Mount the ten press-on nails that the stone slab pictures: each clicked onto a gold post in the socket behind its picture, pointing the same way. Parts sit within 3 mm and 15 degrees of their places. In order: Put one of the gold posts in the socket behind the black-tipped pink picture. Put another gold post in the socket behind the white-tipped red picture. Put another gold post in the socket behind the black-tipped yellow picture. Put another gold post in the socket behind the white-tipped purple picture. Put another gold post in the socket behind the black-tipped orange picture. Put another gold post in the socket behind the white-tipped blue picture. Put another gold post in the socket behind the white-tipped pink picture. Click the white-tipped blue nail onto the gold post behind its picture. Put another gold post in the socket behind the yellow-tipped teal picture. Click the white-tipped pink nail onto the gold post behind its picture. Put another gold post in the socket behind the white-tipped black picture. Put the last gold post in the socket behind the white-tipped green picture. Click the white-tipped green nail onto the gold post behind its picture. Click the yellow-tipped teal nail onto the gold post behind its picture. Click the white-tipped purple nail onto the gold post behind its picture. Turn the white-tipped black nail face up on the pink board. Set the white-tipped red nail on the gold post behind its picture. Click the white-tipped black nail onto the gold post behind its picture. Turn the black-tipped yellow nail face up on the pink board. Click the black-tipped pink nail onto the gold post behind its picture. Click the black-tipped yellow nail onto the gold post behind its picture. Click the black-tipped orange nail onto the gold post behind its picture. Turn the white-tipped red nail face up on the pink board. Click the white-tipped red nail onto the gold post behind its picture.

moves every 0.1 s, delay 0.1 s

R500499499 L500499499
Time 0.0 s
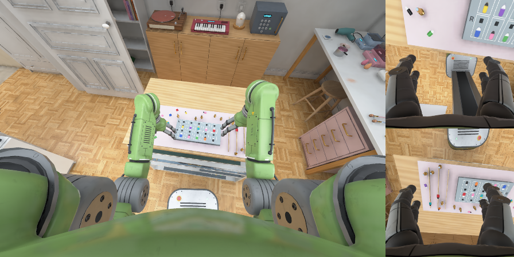C561 R553645324500600500400500502126t518426647i518574647m482574647r482426647e549610252 L456665330500600500600500498126t518574647i518426647m482426647r482574647e450618254

R499500499 L500499501500496500500
L500498504500490500500
R497501499501500500500 L501496509501479500500
R495502499 L501493515501467500500
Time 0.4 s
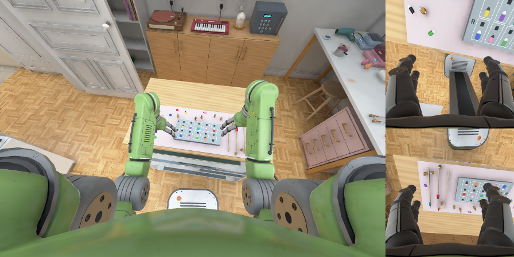C561 R553645324500600500400500502126t518426647i518574647m482574647r482426647e549611252 L456664332500600500599500512126t518574647i518426647m482426647r482574647e450618257

R492503499502500500500 L501492516501458500500
R490503499502500500500 L500491516501455499500
R489504498502500500500 L500491513501454499500
R489504498502500500500 L500491510501454499500
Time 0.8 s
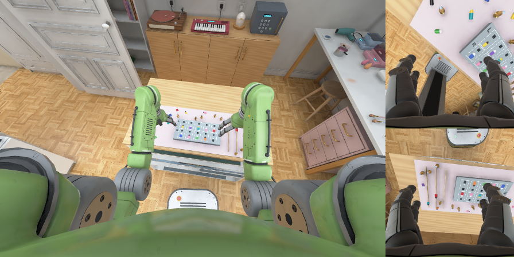C561 R549647324500600503400500502126t518426647i518574647m482574647r482426647e548614251 L456661338500600501574499568126t518574647i518426647m482426647r482574647e451620263

R490504498502500500500 L500491507501454500500
R492503498502500500500 L500491504501454499500e501497506
R494502499 L500491501501454499500e500495502
R496501499501500500500e500500498 L500492498501454499500e500494498
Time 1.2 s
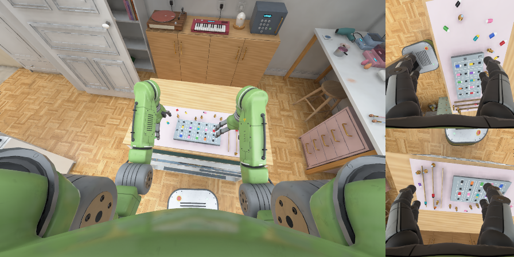C561 R546649324500600505400500502126t518426647i518574647m482574647r482426647e548617250 L457658341500600502525498597126t518574647i518426647m482426647r482574647e451620266

R498501499e500499498 L499491496501453499500
Re500499499 L499491494501454498500
L499492490501454498500
L499491488501454498500
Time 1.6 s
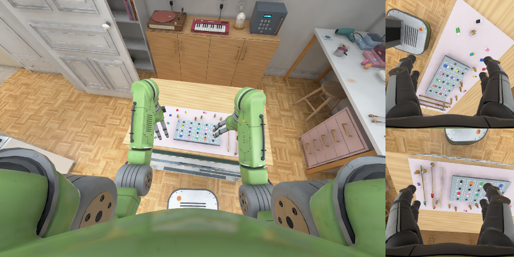C561 R545649324500600506400500502126t518426647i518574647m482574647r482426647e548616249 L456654339500600504454496589126t518574647i518426647m482426647r482574647e451620264

L499491485501454498500
L498492482500454498500
L498492479500454498500
L498492477500456497500
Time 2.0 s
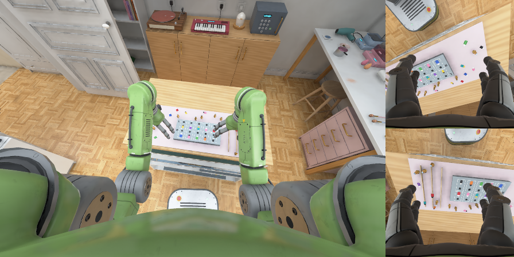C561 R545649324500600506400500502126t518426647i518574647m482574647r482426647e548616249 L455651332500600506409498541126t518574647i518426647m482426647r482574647e450620258

L499493480501464498500
L499495485500474498500
L499498491500485499500
hold
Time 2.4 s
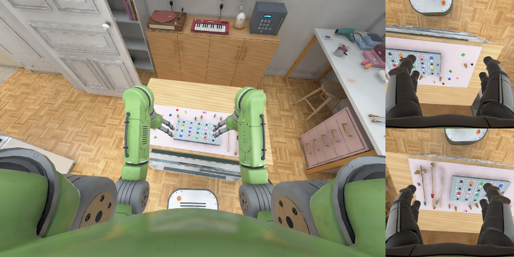C561 R545649324500600506400500502126t518426647i518574647m482574647r482426647e548616250 L455649326500600507400500503126t518574647i518426647m482426647r482574647e450619253

hold
L500499499
Le499488497
Le500489497
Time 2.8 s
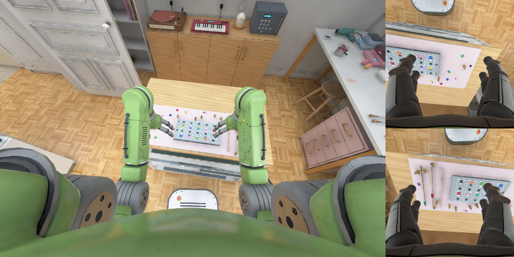C561 R545649324500600506400500502126t518426647i518574647m482574647r482426647e548616249 L455649326500600507400500502126t518574647i518426647m482426647r482574647e450619252

Le500489497
hold
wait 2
Le499489497
R500499498 L500499498
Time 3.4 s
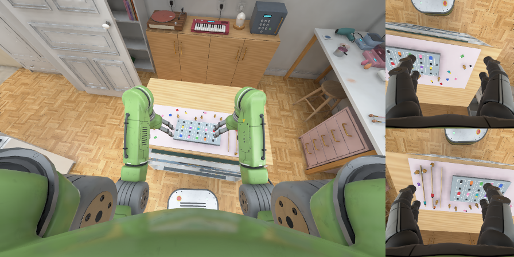C561 R545649324500600506400500502126t518426647i518574647m482574647r482426647e548616249 L455649326500600506400500502126t518574647i518426647m482426647r482574647e450619252

hold
hold
hold
hold
B501503494
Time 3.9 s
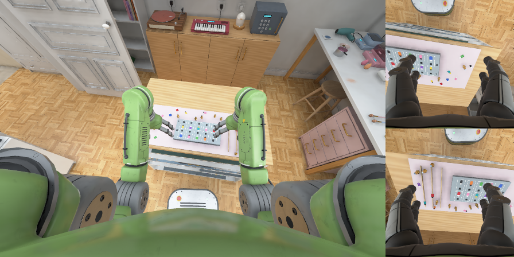C561 R545649324500600506400500502126t518426647i518574647m482574647r482426647e548616249 L455649326500600507400500502126t518574647i518426647m482426647r482574647e450619252

B502511479
B504520463
R497499499 B505525455
B505522460
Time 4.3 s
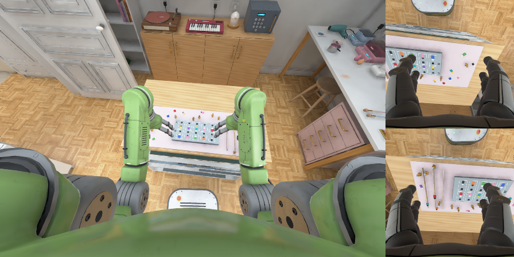C561 R544649324500600506400500502126t518426647i518574647m482574647r482426647e545616249 L454649326500600507400500502126t518574647i518426647m482426647r482574647e447619253

B503513476
hold
hold
hold
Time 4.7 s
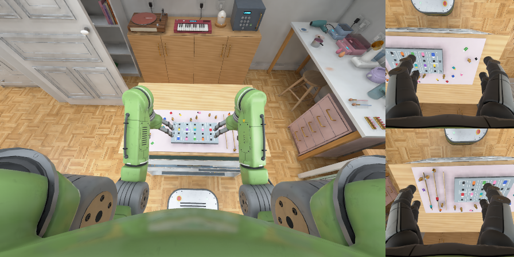C561 R546649323501600506400501502126t518426647i518574647m482574647r482426647e551616249 L456649325501600506400501502126t518574647i518426647m482426647r482574647e453619251

hold
hold
hold
hold
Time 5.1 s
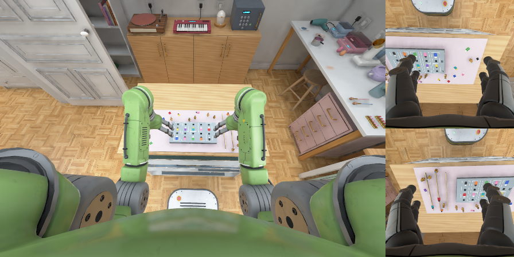C561 R544649324500600506400500502126t518426647i518574647m482574647r482426647e547616250 L454649326500600507400500502126t518574647i518426647m482426647r482574647e449619252

hold
hold
hold
hold
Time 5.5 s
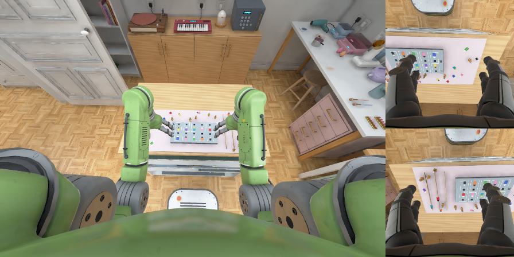C561 R545649324501600506400500502126t518426647i518574647m482574647r482426647e548616249 L455649325500600506400500502126t518574647i518426647m482426647r482574647e450619252

hold
hold
hold
hold
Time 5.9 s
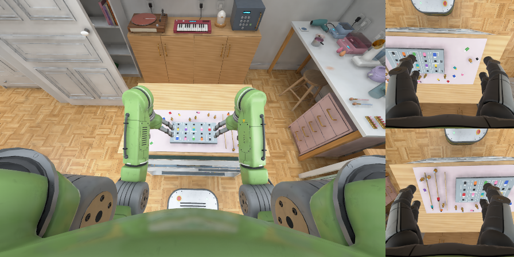C561 R545649324500600506400500502126t518426647i518574647m482574647r482426647e548616249 L455649326500600506400500502126t518574647i518426647m482426647r482574647e450619252

R500500499 L500500499
R500505499e500506500 L500505499e500506500
R500513499e500514500 L500513499e500514500
R500521498e500521500 L500521499e500521500
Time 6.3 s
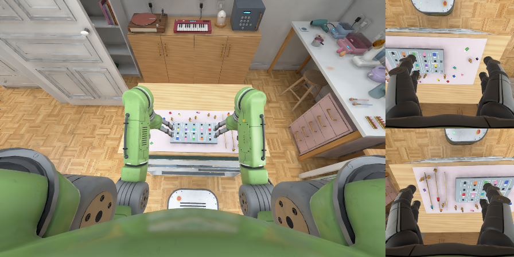C561 R545649324500600506400500502126t518426647i518574647m482574647r482426647e548617249 L455649326500600506400500502126t518574647i518426647m482426647r482574647e450619252

R500523499e500523500 L500523499e500523500
R500521499e500521500 L500520499e500521500
R500513499e500515500 L500513499e500515500
hold
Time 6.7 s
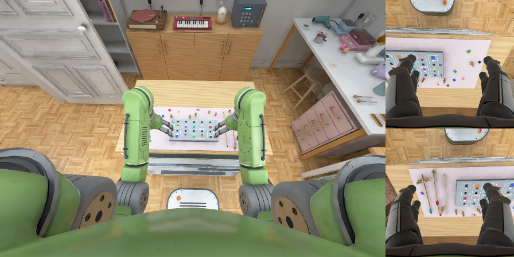C561 R545649324500600506400500502126t518426647i518574647m482574647r482426647e548617249 L455649326500600506400500502126t518574647i518426647m482426647r482574647e450620252

hold
hold
hold
L500500499
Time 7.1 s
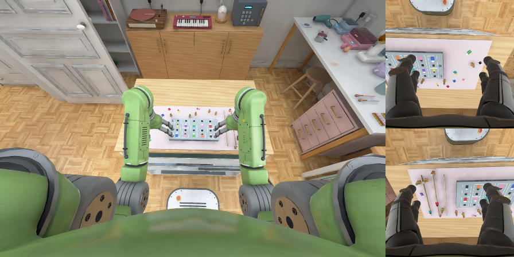C561 R545649324500600506400500502126t518426647i518574647m482574647r482426647e548616249 L455649326500600507400500502126t518574647i518426647m482426647r482574647e450619252

Rt500501500i500499500m500499500r500501500 Lt500499500i500501500m500501500r500499500
R500500500500499500500t500505501i500493502m500493502r500507502 L500500499t500495502i500507503m500507503r500493503
R499501501500498500500t500504500i500497500m500497500r500503500 L499500500t500496500i500504500m500504500r500496500
R498501502500497500500t500501501i500498501m500498501r500502501 L498501502500499500500t500499501i500502501m500502501r500498501
R497502503500495500500t500504501i500494501m500494501r500506501 L498502503500498500500t500497501i500506502m500506502r500494502
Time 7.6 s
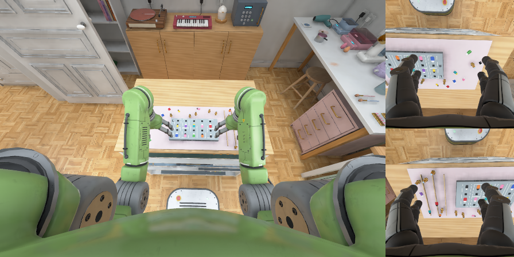C561 R545649324500600506400500501123t518430647i518569648m482569648r482431648e548617250 L455649326500600506400500502123t518570647i518431648m482431648r482569648e450619253

R496502505500494500500t500502499i500498499m500498499r500502499 L498502505500498500500t500498499i500501499m500501499r500499499e500499504
R495503507500493499500 L497503506500498500500t500493499i500504499m500504499r500496499e500498505
R494504508500491499500t500502498i500499498m500499498r500501498 L496503507500497500500t500498499i500499498m500499498r500501498e500499506
R493505509500489499500t500504500i500497499m500497499r500503499 L495504507500497500500t500497500i500502499m500502499r500498499e500501507
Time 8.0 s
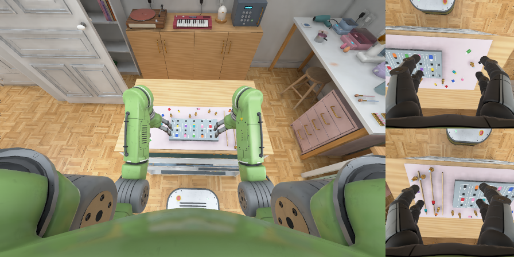C561 R543651326500600505400501493118t518433647i518566647m482566647r482434647e547617252 L454651328500600506400500500117t518567647i518434648m482434648r482566648e450619254

R492505511500487500500t500504500i500496500m500496500r500504500 L495504509500496500500t500498499i500503499m500503499r500497499e499500507
R492506513500486500500t500504500i500495500m500495500r500505500 L494506509500496500500t500493499i500508499m500508499r500492499e499500508
R491507514500484500500t500503500i500495500m500495500r500505500 L494507511500495499500t500497500i500504500m500504500r500496500e499499509
R490508516500483499500t500507500i500495500m500495500r500505500 L493508511500495499500t500494500i500505500m500505500r500495500e499499509
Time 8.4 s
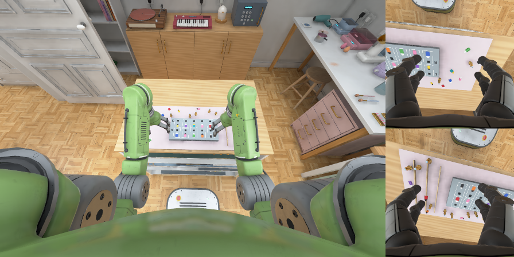C561 R540653332500600505404501473108t518438646i518561647m482561647r482439647e547617258 L451653332500600505400500494105t518561646i518440647m482440647r482560647e450619258

R488508517500482499500t500503500i500495500m500495500r500505500e496498516 L493507512500495500500t500499500i500505500m500505500r500495500e499499510
R487509519500480499500t500506500i500495500m500495500r500505500e496497517 L492508511500494500500t500495500e499500510
R486509520500478499500t500502500i500495500m500495500r500505500 L491509512500494500500t500499500i500505500m500505500r500495500
R486510521500477499500t500506500i500495500m500495500r500505500 L490510512500493500500t500494500i500505500m500505500r500495500
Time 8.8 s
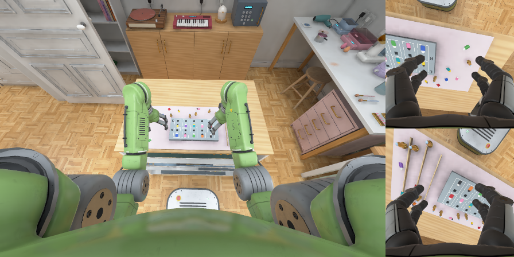C561 R536656339501600504413502451098t518443647i518556647m482556647r482444647e545617263 L449656337500600505401501487098t518558647i518444647m482444647r482556647e449618261

R486510522500477500500i500495500m500495500r500505500 L490510512500493500500t500493500i500505500m500505500r500495500
R486510522500477500500t500506500i500495500m500495500r500505500 L490511511500492500500i500505500m500505500r500495500
R486510522500477500500i500495500m500495500r500505500 L489511510499492500500t500498500i500505500m500505500r500495500
R486510521500477500500t500505500i500495500m500495500r500505500 L489512509499492500500t500496500i500505500m500505500r500495500
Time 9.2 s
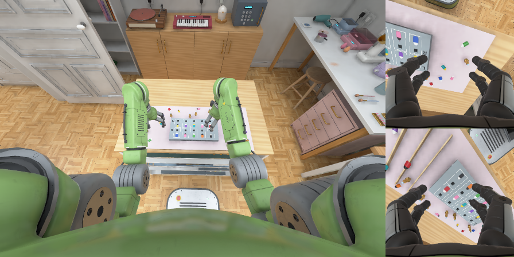C561 R530661348500600503433502426086t518449646i518551646m482551646r482449646e543616272 L445660342500600504403501477085t518550647i518449646m482449646r482551646e448620266

R486510521500477500500t500502500i500495500m500495500r500505500 L488512507500492500500t500493500i500505500m500505500r500495500
R486510522501477499500t500505500i500495500m500495500r500505500 L488512506500492500500t500494500i500505500m500505500r500495500
R486510522501477500500t500502500i500495500m500495500r500505500 L489512504500492500500t500498500i500505500m500505500r500495500
R486510522500476500500t500506500i500495500m500495500r500505500 L490511503500492500500t500496500i500505500m500505500r500495500
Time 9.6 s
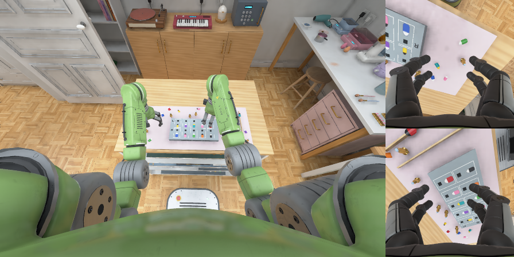C561 R523666358501600502465502406074t518454646i518544646m482544646r482456646e539614283 L439666346500600502407501464072t518544647i518456646m482456646r482544646e447623270

R486510522500477500500t500503500i500495500m500495500r500505500 L491510501500492500500i500505500m500505500r500495500
R487510521500478500500t500507500i500495500m500495500r500505500 L491509500499493500500t500496500i500505500m500505500r500495500
R488510519500479500500i500495500m500495500r500505500 L492508499499494500500t500495500i500505500m500505500r500495500
R488509518501479500500t500505500i500495500m500495500r500505500 L492508498500494500500t500495500i500505500m500505500r500495500
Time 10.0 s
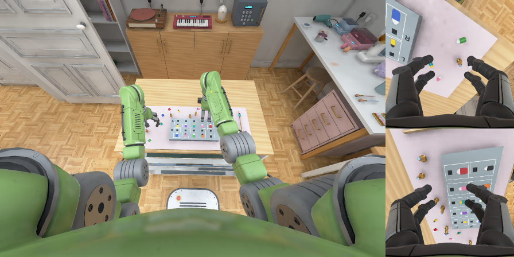C561 R518670366500600501493501400065t518459646i518539646m482539646r482461646e536611291 L436670347500600501410501456064t518541647i518461646m482461646r482539646e446624271

R489508517501481500500t500505500i500495500m500495500r500505500 L493508498500495500500t500495500i500505500m500505500r500495500
R490506516500483500500t500505500i500495500m500495500r500505500 L494507497500495500500t500495500i500505500m500505500r500495500
R491506514500485500500t500505500i500495500m500495500r500505500 L495506497500496500500t500495500i500505500m500505500r500495500
R492506513501486501500t500505500i500495500m500495500r500505500 L495505497500496500500t500495500i500505500m500505500r500495500
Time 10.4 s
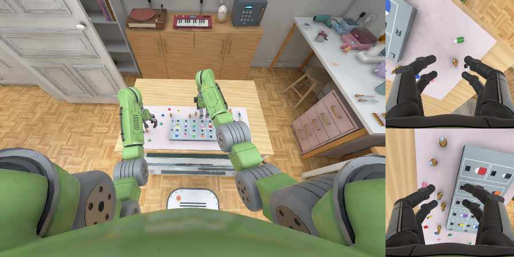C561 R513674375501600500523500403051t518466647i518533646m482533646r482467646e532606301 L432674346500600501415500448051t518534647i518467647m482467647r482533647e445626270

R493505511501488501500t500505500i500495500m500495500r500505500 L496505497499496500500t500495500i500505500m500505500r500495500
R495503509500490500500t500505500i500495500m500495500r500505500 L496504497500497500500t500495500i500505500m500505500r500495500
R496503507500491500500t500505500i500495500m500495500r500505500 L497503496500497500500t500495500i500505500m500505500r500495500
R496503506500492500500t500505500i500495500m500495500r500505500 L497502496t500495500i500505500m500505500r500495500
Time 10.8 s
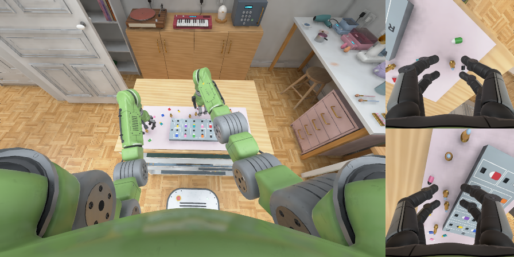C561 R510676379501600500539499408039t518472647i518527647m482527647r482473647e530602306 L430677345500600500417501444039t518527647i518473647m482473647r482527647e445627270

R497502505501494500500t500505500i500495500m500495500r500505500 L498502497500498500500t500495500i500505500m500505500r500495500
R498501503501495500500t500505500i500495500m500495500r500505500 Lt500495500i500505500m500505500r500495500
R499501501t500505500i500495500m500495500r500505500 L500500499t500495500i500505500m500505500r500495500
R500500500500498501500t500501500i500498500m500498500r500502500 Lt500498499i500503499m500503499r500497499
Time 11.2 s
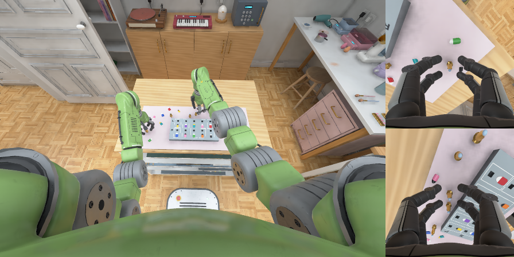C561 R508678382501600500547500412027t518478646i518522646m482522646r482478647e529600308 L430678344500600500418500442027t518521647i518478647m482478647r482522647e445628269

Rt500505499i500493498m500493498r500507498 Lt500495498i500508498m500508498r500492498
R501499499500500500500t500501500i500499500m500499500r500501500 Lt500499500i500501500m500501500r500499500
Rt500504499i500495499m500495499r500505499 Lt500497499i500504499m500504499r500496499
Rt500500501i500501501m500501501r500499501 Lt500494499i500508498m500508498r500492498
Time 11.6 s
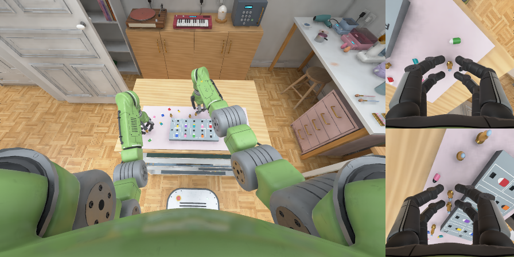C561 R508678382500600500547500412019t518482646i518517646m482517646r482483646e529600309 L429678344500600500418500442018t518518646i518483646m482483646r482517646e444628269

Lt500501501i500499501m500499501r500501501
hold
Lr500506502
Li500497501m500497501
